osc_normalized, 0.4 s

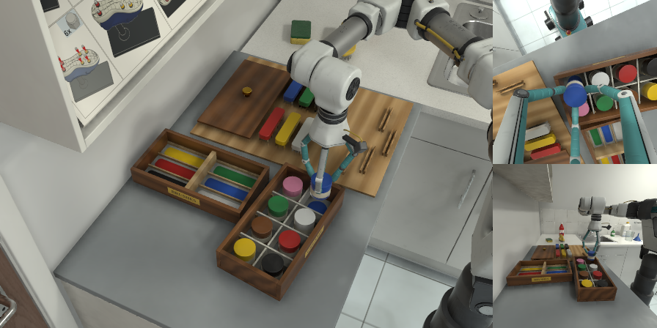R 375 -155 117, 0 0 -100, 87 50 0, 42, tips 0 -26 198, 24 15 199, -24 15 199. Base. Camera 301 682 1087, 20 -64 -74, -96 -29 0

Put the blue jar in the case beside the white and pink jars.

[0.003, 0.000, -0.277, 0.000, 0.000, 0.000, 0.69, 0.000, 0.000, 0.000, 0.000, 0.000, 0.000, 0.000, 0.000, 0.000, 0.000, 0.000, 0.000]
